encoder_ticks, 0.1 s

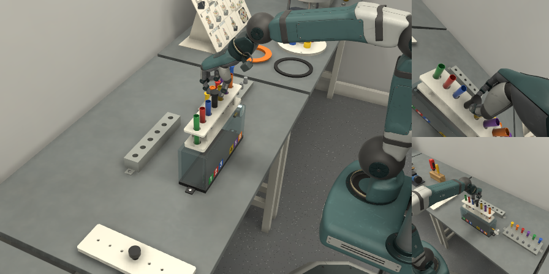R joints -5 -6 111 38 -4, 527 57 255, 1 -4 -100, 99 15 1, 12, tips 15 28 124, 15 63 125, 6 45 63. Torso joints 472. Base. Camera 24 1015 938, 38 -69 -62, -87 -49 2
1987,1982,3306,2477,2004,12,15,28,124,15,63,125,6,45,63,472,0,0,2048

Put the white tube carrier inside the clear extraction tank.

1987,1985,3319,2461,2004,0,16,37,121,17,53,122,6,45,63,473,0,0,2048
